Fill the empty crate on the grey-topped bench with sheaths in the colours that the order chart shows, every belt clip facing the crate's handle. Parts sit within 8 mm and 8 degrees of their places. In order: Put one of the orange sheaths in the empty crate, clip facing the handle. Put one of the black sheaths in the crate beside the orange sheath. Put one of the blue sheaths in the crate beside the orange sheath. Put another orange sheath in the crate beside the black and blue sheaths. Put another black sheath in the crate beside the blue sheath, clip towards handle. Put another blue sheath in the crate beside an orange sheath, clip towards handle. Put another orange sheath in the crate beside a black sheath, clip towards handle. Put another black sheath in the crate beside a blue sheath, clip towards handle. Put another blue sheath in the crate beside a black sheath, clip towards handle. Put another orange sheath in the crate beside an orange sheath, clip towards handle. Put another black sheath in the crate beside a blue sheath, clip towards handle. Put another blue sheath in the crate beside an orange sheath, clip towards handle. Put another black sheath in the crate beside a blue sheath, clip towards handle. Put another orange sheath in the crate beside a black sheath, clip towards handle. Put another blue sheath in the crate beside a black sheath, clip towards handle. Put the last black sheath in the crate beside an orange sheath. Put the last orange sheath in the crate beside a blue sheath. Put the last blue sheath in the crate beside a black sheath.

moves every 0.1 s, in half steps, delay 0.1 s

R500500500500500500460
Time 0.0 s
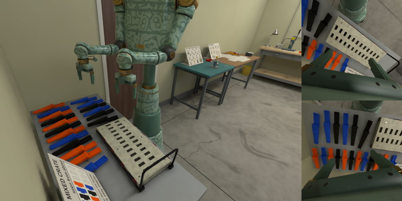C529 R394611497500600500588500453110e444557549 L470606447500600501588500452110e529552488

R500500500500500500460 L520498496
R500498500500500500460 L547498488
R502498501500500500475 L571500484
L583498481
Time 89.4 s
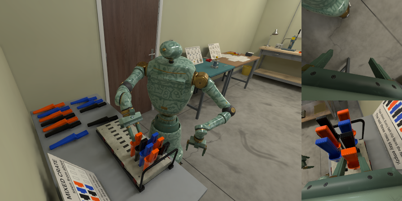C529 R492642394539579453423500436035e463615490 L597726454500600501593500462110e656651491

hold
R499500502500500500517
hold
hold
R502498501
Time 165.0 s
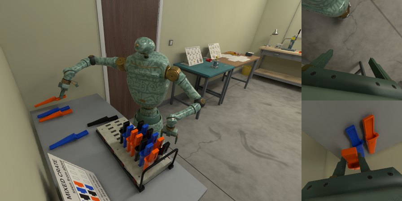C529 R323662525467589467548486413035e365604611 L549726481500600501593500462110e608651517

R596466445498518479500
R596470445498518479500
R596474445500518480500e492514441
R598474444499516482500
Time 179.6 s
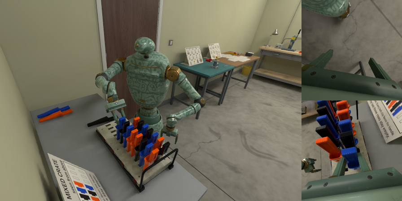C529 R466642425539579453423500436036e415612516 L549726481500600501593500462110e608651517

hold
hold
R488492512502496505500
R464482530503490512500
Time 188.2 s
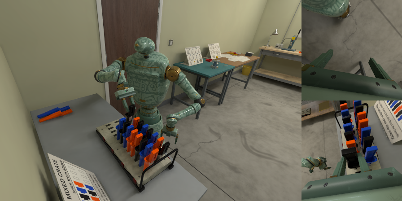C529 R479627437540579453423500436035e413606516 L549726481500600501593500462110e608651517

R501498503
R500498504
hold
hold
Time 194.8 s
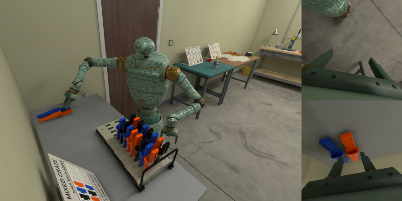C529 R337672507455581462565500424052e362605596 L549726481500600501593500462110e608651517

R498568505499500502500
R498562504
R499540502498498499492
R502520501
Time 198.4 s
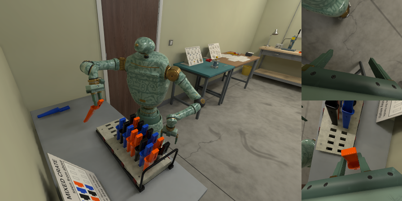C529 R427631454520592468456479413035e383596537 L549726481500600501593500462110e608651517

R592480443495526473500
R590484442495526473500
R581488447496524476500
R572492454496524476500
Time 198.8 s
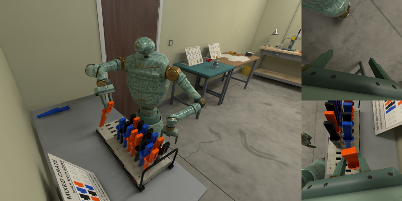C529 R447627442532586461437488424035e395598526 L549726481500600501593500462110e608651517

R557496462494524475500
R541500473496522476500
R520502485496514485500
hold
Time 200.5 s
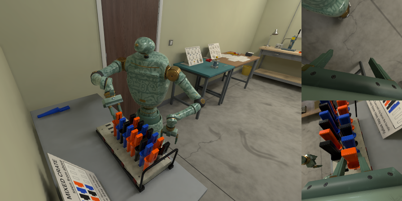C529 R460639433539579453423500436035e404611520 L549726481500600501593500462110e608651517

R498510504
hold
hold
R499502502502500501517
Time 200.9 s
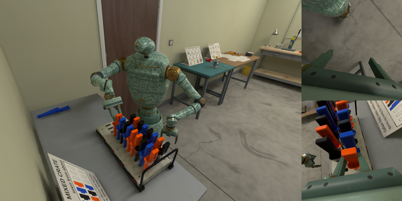C529 R460642433539579453423500436035e404612521 L549726481500600501593500462110e608651517

hold
hold
hold
R488492512499496502500
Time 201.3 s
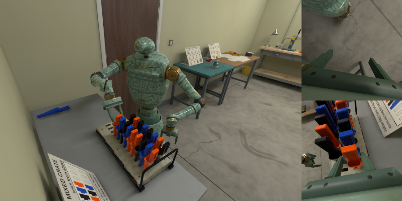C529 R460642433539579453423500436052e404612521 L549726481500600501593500462110e608651517

R466482531499492506500
R444480547500488513500
R426490556503480521500
R417500561504476526500
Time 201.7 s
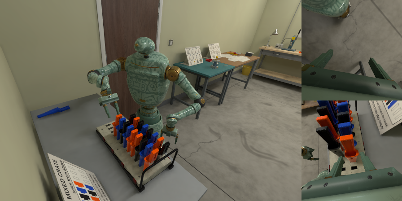C529 R451639440536582456428494431052e397610525 L549726481500600501593500462110e608651517

R415506562504476526500
R415510562504474526500
R415510562503474528500
R413514561505474528500
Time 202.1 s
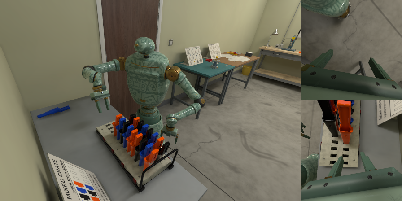C529 R432641454527589463445483418052e384605535 L549726481500600501593500462110e608651517

R414516560505474527500
R412516559504476526500e463492553
R411518561503476528500
R411520561505474528500
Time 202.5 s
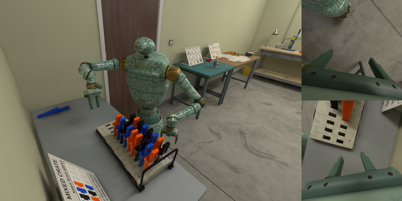C529 R413644466514594469465475410052e374602547 L549726481500600501593500462110e608651517

R412518559505474528500
R414518558504476526500
R413520557504476526500
R413520557503474528500
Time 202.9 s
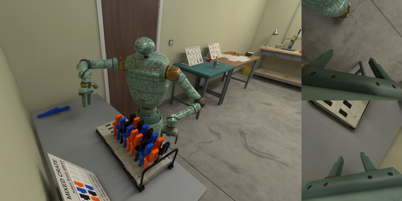C529 R393649479501596472489472405052e368600560 L549726481500600501593500462110e608651517

R413522555503474528500
R413522555503476528500
R414522553503476528500
R416522554504476526500
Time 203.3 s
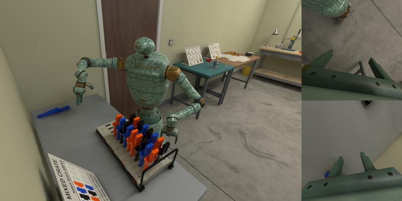C529 R373654491486595472514474405052e363600575 L549726481500600501593500462110e608651517

R416522554504476526500
R416524554503478528500
R415526551503478528500
R417526552504476526500
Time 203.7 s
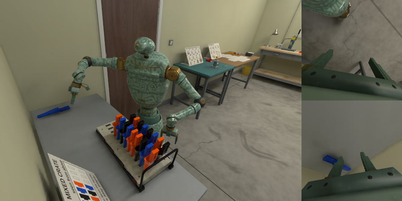C529 R354659503472591470536481409052e362602589 L549726481500600501593500462110e608651517

R417526552504476526500
R418528550501476527500
R424530547502476525500
R433534542503480523500
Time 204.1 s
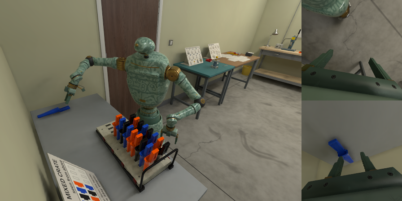C529 R336666514461585465556492417052e363604602 L549726481500600501593500462110e608651517

R445536534501486518500
R466526522499490511500
R487510509
hold
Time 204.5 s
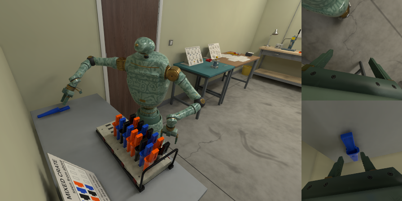C529 R326673520455581462565500424052e365605608 L549726481500600501593500462110e608651517

hold
R501534498
R501566498
R501562498501500503500
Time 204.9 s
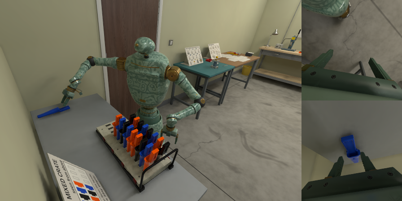C529 R326678520455581462565500424052e364606607 L549726481500600501593500462110e608651517

R502540501499500502492
R502522501
hold
R499502502
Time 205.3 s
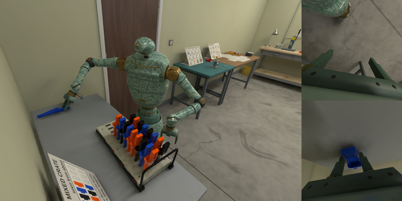C529 R326686520455580461565500424044e364608604 L549726481500600501593500462110e608651517

R499500502500500500460
R502500501500500500460
R502500501500500500490
R500500500500500500490
R500494500501502498490
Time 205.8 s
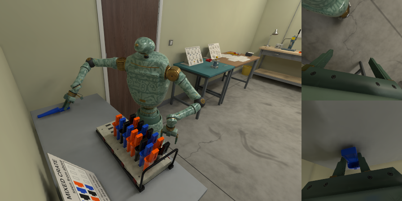C529 R326686520455580461565500424035e364608604 L549726481500600501593500462110e608651517

R502470501502504496500
R507442499501506494500
R519422493498514486500
R533416486497522477500
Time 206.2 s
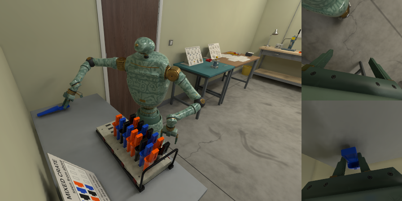C529 R326680520456582463563499422035e364607605 L549726481500600501593500462110e608651517

R553422476497524472500
R570430466497524472500
R582440460498524475500e491484461
R591450456498524475500e492480455
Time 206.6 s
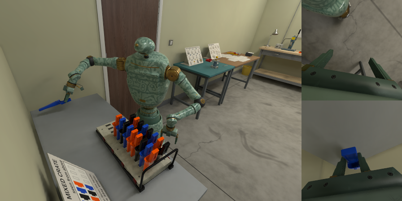C529 R337663515466588468546486413035e363604604 L549726481500600501593500462110e608651517

R596458454497522477500
R599464453499520478500
R599466453497520477500
R599468453497522477500
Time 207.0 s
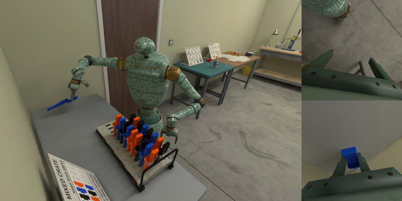C529 R358653505477593472527479406035e362600592 L549726481500600501593500462110e608651517

R599468453497522477500
R599468453497520477500
R599468453497520477500
R599468453497520477500e514482436
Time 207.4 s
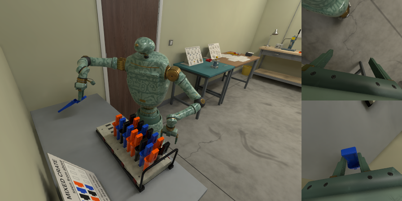C529 R380646494489596473507474404035e363598578 L549726481500600501593500462110e608651517

R599468453496520476500e516488435
R599468453496522476500e519498434
R597472452497522477500e524500434
R599470453497520477500
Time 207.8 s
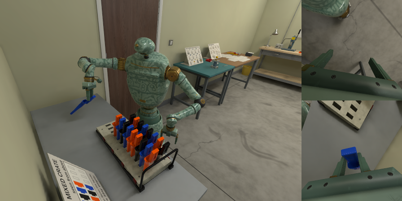C529 R402640484502596472486473405035e367596562 L549726481500600501593500462110e608651517

R600472453496520476500
R599474451496520476500
R598474448496522476500
R598476448497522477500
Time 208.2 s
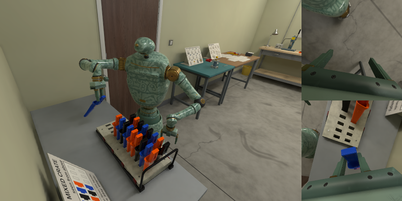C529 R424633473514594470466476409035e375596547 L549726481500600501593500462110e608651517

R600478449496522476500
R600480449496522476500
R599484446496522476500
R596486445496522476500
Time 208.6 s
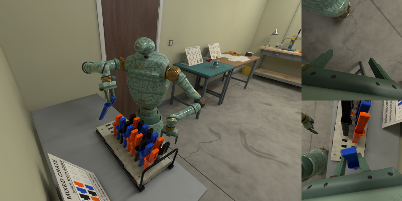C529 R447629462525590465447483417035e386597533 L549726481500600501593500462110e608651517

R589488448496522476500
R580492451494522475500
R561496457494524475500
R542500466496524476500
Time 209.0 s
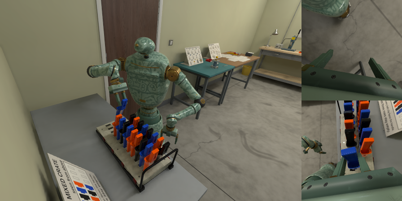C529 R467626450535584459431493428035e399601523 L549726481500600501593500462110e608651517

R518502480496514485500
hold
R498500499
hold
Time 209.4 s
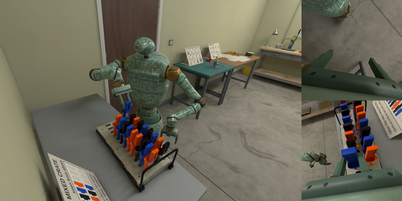C529 R472627445540579453423500436035e402605521 L549726481500600501593500462110e608651517

R501502498
R509514491502500501500
R514528484502502501505
R510528487
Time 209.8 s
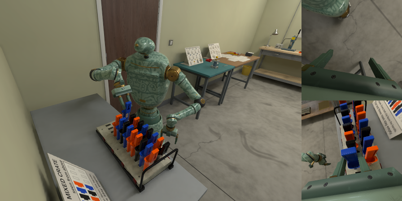C529 R473628444539579453423500436035e404606520 L549726481500600501593500462110e608651517

R502522496
R498522504
R498528505
R496532505
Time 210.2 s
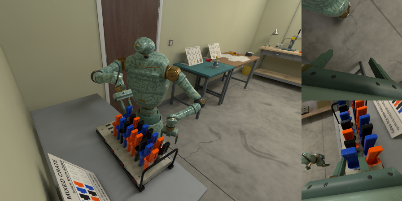C529 R474634443539579453423500436035e405609520 L549726481500600501593500462110e608651517

R495532506
R498526505
R498518504
R498510504
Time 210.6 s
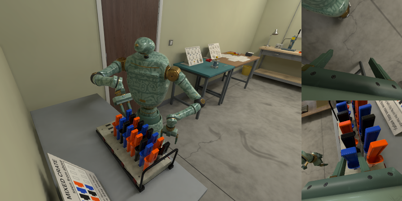C529 R474641444539579453423500436035e403613521 L549726481500600501593500462110e608651517

hold
R499504502502500501500
hold
R499504502502500501517
hold
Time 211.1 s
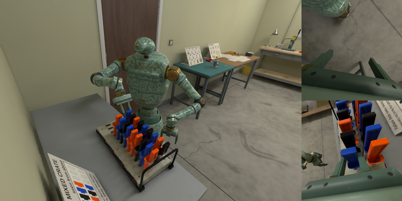C529 R473642444539579453423500436035e403614521 L549726481500600501593500462110e608651517

hold
hold
R498494504
R489472515
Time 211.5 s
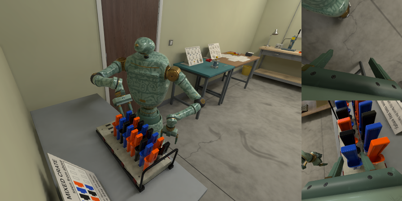C529 R473643444539579453423500436052e403614521 L549726481500600501593500462110e608651517

R478446529
R471430540e468470516
R468424542
R467420540
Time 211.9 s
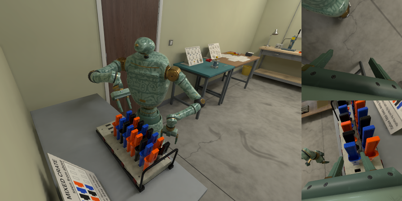C529 R469632450539579453423500437052e398609524 L549726481500600501593500462110e608651517

R470422537
R476430533
R481442527
R489468515
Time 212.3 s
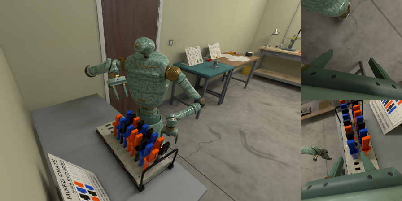C529 R462616458539579453423500437052e391600528 L549726481500600501593500462110e608651517

hold
R500498500
hold
hold
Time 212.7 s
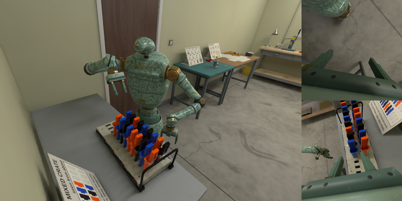C529 R461612459539579453423500436052e390598529 L549726481500600501593500462110e608651517

hold
hold
hold
hold
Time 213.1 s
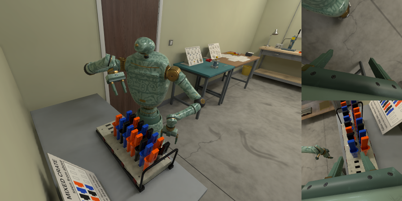C529 R461612459539579453423500436052e390598529 L549726481500600501593500462110e608651517

hold
hold
hold
hold
